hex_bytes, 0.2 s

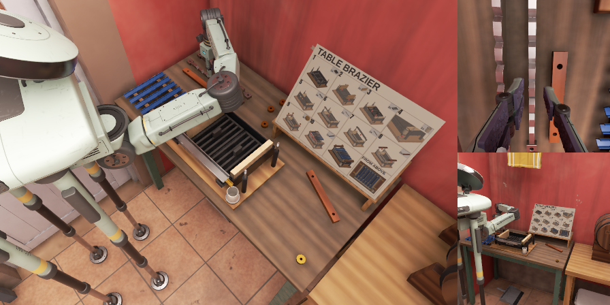R -64 954 1016, 0 100 -1, -73 -1 -69, 28. Base. Camera 1022, 0 84 54, 100 0 0

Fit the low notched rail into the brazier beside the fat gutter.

7EF7E786C800800800C36800800800
